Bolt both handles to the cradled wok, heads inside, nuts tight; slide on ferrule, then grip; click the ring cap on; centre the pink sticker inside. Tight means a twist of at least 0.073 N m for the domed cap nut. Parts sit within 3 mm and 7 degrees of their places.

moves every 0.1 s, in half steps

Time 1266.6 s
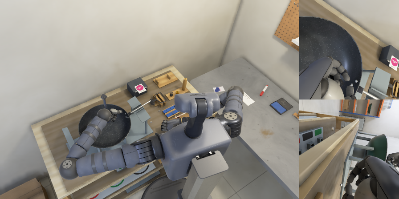C552 R526866476435550558430491429000t518536606i519554608m506544568r490541560l479540555e631788483 L457811463569554548571437469003t518467606i518439607m507457574r490460566l479461560e414770356

R501524498e503528488
R500522500502500501500e502522490
R500516500
R500510500
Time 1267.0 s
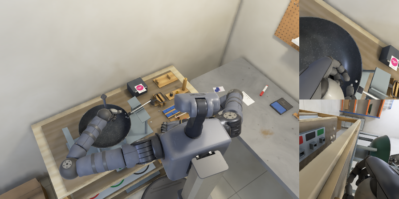C552 R526870476435549558430491429000t518536606i519554608m506544568r490541560l479540555e631793481 L457811463569554548571437469003t518467606i518439607m507457574r490460566l479461560e414770356

R500506500
R500504500
hold
hold
hold
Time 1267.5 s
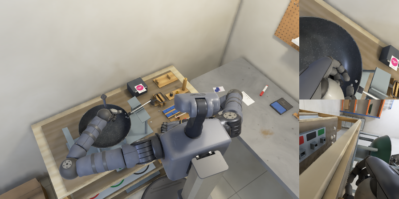C552 R526870476435549558430491429000t518536606i519554608m506544568r490541560l479540555e631794481 L457811463569554548571437469003t518467606i518439607m507457574r490460566l479461560e414770356

R498502499505500494500
R498502499510500487500
R499502497509500491500
hold
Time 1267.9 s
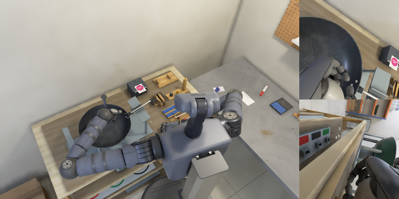C552 R526871476438550561430499429000t518536606i519554608m506544568r490541560l479540555e630794481 L457811463569554548571437469003t518467606i518439607m507457574r490460566l479461560e414770356

hold
hold
hold
hold
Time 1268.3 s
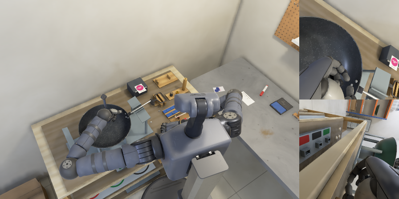C552 R526871476438550561430499429000t518536606i519554608m506544568r490541560l479540555e630794481 L457811463569554548571437469003t518467606i518439607m507457574r490460566l479461560e414770356

R501502498
hold
hold
Rt500501500i500499500
Rt500499500i500499500
